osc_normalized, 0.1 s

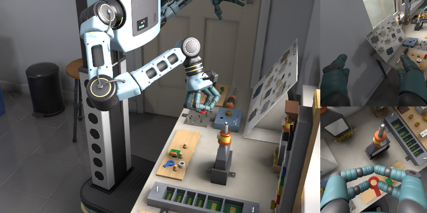R 472 -218 183, 42 -17 -89, -35 -94 1, 0, tips 19 -6 109, 19 8 109, -19 15 109, -19 -15 109. L 286 498 323, 84 -40 -36, -52 -78 -35, 112, tips 19 66 131, 19 -66 131, -19 -66 131, -19 66 131. Base. Camera 854 -1223 834, -42 75 -51, 88 48 0

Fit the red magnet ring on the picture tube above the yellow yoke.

[0.026, -0.027, 0.025, 0.001, 0.001, -0.113, 1.00, 0.000, 0.000, 0.000, 0.000, 0.000, 0.000, 0.000, 0.000, 0.000, 0.000, 0.000, 0.000, 0.000, 0.000, 0.000, 0.000, 0.000, 0.000, -1.00, 0.000, 0.000, 0.000, 0.000, 0.000, 0.000, 0.000, 0.000, 0.000, 0.000, 0.000, 0.000, 0.000, 0.000, 0.000]
